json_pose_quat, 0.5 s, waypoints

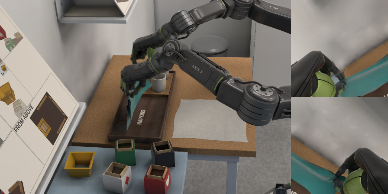R 674 25 155, 26 2 -97, 97 -1 26, 0, tips 16 38 122, 17 54 123, 6 45 62, -10 43 56, -22 42 51. L 673 207 157, 27 -4 -96, -96 0 -27, 0, tips 16 -39 123, 17 -53 123, 6 -45 63, -10 -43 56, -22 -41 51. Base. Camera 366 1485 937, 17 -84 -52, -99 -16 -6
{"right": {"position": [0.674, 0.025, 0.155], "rotation": [0.086, 0.702, 0.700, 0.099], "gripper": 0.000, "thumb": [0.016, 0.038, 0.122], "index": [0.017, 0.054, 0.123], "middle": [0.006, 0.045, 0.062], "ring": [-0.010, 0.043, 0.056], "little": [-0.022, 0.042, 0.051]}, "left": {"position": [0.673, 0.207, 0.157], "rotation": [0.082, -0.700, 0.701, -0.108], "gripper": 0.000, "thumb": [0.016, -0.039, 0.123], "index": [0.017, -0.053, 0.123], "middle": [0.006, -0.045, 0.063], "ring": [-0.010, -0.043, 0.056], "little": [-0.022, -0.041, 0.051]}, "base": [0.000, 0.000, 0.000]}

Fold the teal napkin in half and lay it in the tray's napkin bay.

{"right": {"position": [0.731, 0.028, 0.126], "rotation": [0.103, 0.700, 0.697, 0.116], "thumb": [0.016, 0.043, 0.121], "index": [0.017, 0.051, 0.122], "middle": [0.006, 0.045, 0.063]}, "left": {"position": [0.730, 0.210, 0.128], "rotation": [0.099, -0.699, 0.696, -0.126], "thumb": [0.016, -0.045, 0.121], "index": [0.018, -0.049, 0.121], "ring": [-0.010, -0.042, 0.056], "little": [-0.021, -0.041, 0.051]}}
